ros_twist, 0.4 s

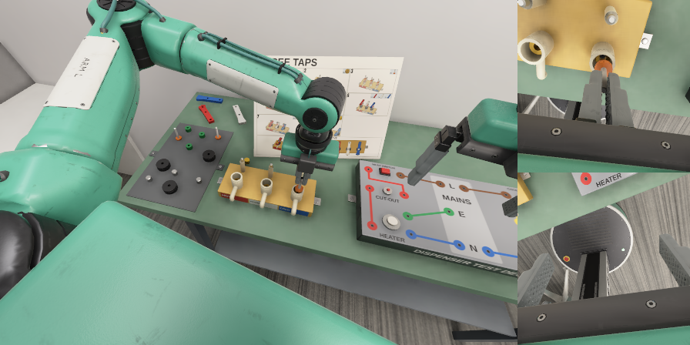R 395 -156 288, 0 0 -100, 0 -100 0, 110. L 450 71 116, -1 0 -100, 18 -98 0, 5. Base. Head 25 52. Camera 123 32 544, 55 26 -79, 43 -90 0

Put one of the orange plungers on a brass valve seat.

right_twist: {linear: {x: 0.000, y: 0.001, z: 0.000}, angular: {x: 0.00, y: 0.00, z: 0.00}}
right_gripper: {position: 0.110}
left_twist: {linear: {x: 0.000, y: 0.004, z: -0.001}, angular: {x: 0.00, y: 0.00, z: 0.00}}
left_gripper: {position: 0.000}
cmd_vel: {linear: {x: 0.000, y: 0.000}, angular: {z: 0.000}}
head: {pan: 0.00, tilt: 0.00}
